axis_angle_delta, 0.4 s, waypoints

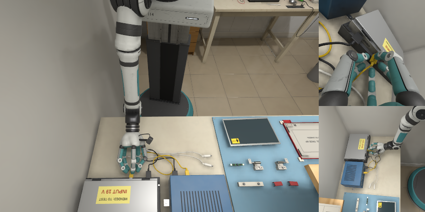R 752 -7 849, 88 19 -44, 19 -98 -4, 33, tips 0 -23 147, 22 -7 147, 14 20 147, -15 20 147, -24 -8 147. Base. Camera 878 130 1525, -55 -11 -82, -20 98 0

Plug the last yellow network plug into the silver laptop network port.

position: 0.0 0.0 0.0; rotation: -0.90 0.35 -0.27 0.1; gripper: 0.9; thumb: 0.0 1.3 -0.1; index: -0.6 0.3 -0.1; middle: -0.7 -0.9 0.0; ring: 0.7 -1.0 -0.1; little: 1.0 0.4 -0.1
base: 0.0 0.0 0.0
